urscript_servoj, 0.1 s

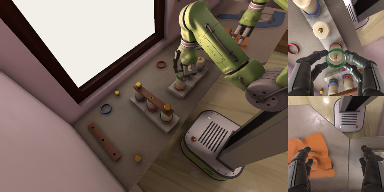R joints 2 -61 50 124 120 148 28, 232 -202 138, 0 0 -100, 0 100 0, 126, tips 18 -74 147, 18 74 147, -18 74 147, -18 -74 147. L joints -5 -39 48 108 108 162 84, 325 176 129, 1 0 -100, -87 49 -1, 41, tips 19 29 146, 18 -28 146, -18 -28 146, -18 28 146. Torso joints 773. Base. Camera 111 602 603, 45 -37 -81, -72 -69 -9
servoj([0.0312, -1.0621, 0.8698, 2.1570, 2.0944, 2.5796, 0.4924]) # right
rq_move(0) # right
set_thumb([0.018, -0.074, 0.147]) # right
set_index([0.018, 0.074, 0.147]) # right
set_middle([-0.018, 0.074, 0.147]) # right
set_ring([-0.018, -0.074, 0.147]) # right
servoj([-0.0938, -0.6778, 0.8433, 1.8932, 1.8771, 2.8223, 1.4622]) # left
rq_move(172) # left
set_thumb([0.019, 0.029, 0.146]) # left
set_index([0.018, -0.028, 0.146]) # left
set_middle([-0.018, -0.028, 0.146]) # left
set_ring([-0.018, 0.028, 0.146]) # left
set_torso([0.773])
set_base([0.000, 0.000, 0.0000])

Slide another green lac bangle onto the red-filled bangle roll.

servoj([0.0310, -1.0621, 0.8707, 2.1562, 2.0939, 2.5803, 0.4920]) # right
servoj([-0.0925, -0.6434, 0.7858, 1.9088, 1.9001, 2.7976, 1.4840]) # left
rq_move(203) # left
set_thumb([0.019, 0.019, 0.144]) # left
set_index([0.018, -0.013, 0.142]) # left
set_middle([-0.018, -0.014, 0.142]) # left
set_ring([-0.018, 0.013, 0.142]) # left
set_base([0.000, 0.000, -0.0001])
